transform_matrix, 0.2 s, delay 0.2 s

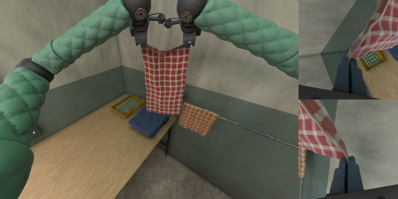R 761 -102 734, 74 -19 -64, 66 4 75, 2. L 746 118 734, 74 5 -67, -67 -4 -74, 2. Base. Head 8 35. Camera 150 7 821, 81 11 -58, 14 -99 0
right matrix: 0.117 0.661 0.741 0.761 0.980 0.042 -0.193 -0.102 -0.159 0.749 -0.643 0.734; gripper: 0.002
left matrix: 0.069 -0.669 0.740 0.746 -0.998 -0.042 0.055 0.118 -0.006 -0.742 -0.671 0.734; gripper: 0.002
base: 0.000 0.000 0.000
head: 0.138 0.611

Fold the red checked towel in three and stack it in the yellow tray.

right matrix: 0.116 0.664 0.739 0.762 0.980 0.044 -0.194 -0.099 -0.161 0.747 -0.645 0.734; gripper: 0.005
left matrix: 0.069 -0.670 0.739 0.747 -0.998 -0.044 0.053 0.122 -0.003 -0.741 -0.672 0.733; gripper: 0.000
base: 0.040 0.012 0.172
